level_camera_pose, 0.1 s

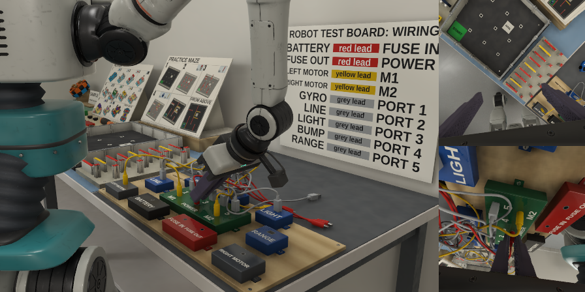R -42 306 790, -48 71 52, -73 0 -68, 10. L -354 33 1164, 0 100 0, 100 0 -4, 128. Base. Camera 364, 0 25 97, 100 0 0
R489576447452571552427500432010 L412508541500600500600500496128 B500500500

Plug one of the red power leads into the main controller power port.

R490579447453572550427500432000
